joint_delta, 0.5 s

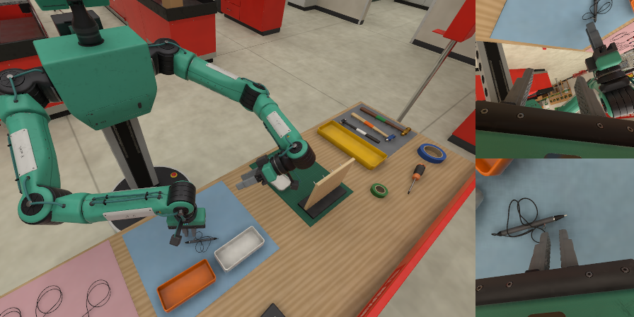R joints 68 10 -70 73 64 -98 91, 659 -1 29, 1 0 -100, -56 -83 0, 14. L joints 74 35 -65 60 -56 103 -125, 664 208 159, -43 -67 -60, 53 -73 44, 60. Torso joints 632. Camera 1012 -112 779, -52 44 -73, 60 80 5

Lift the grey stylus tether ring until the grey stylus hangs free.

R490498494495494517465500
